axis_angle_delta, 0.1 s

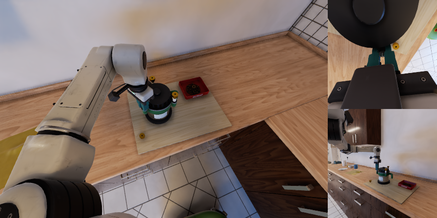R 799 192 168, 0 0 -100, -84 -54 0, 14. Base. Head -14 59. Camera 508 178 601, 50 -13 -86, -25 -97 0

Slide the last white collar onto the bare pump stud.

position: 0.0 0.0 0.0; rotation: 0.97 -0.06 -0.23 0.1; gripper: 4.2
base: 0.0 0.0 0.0
head: 0.1 0.0
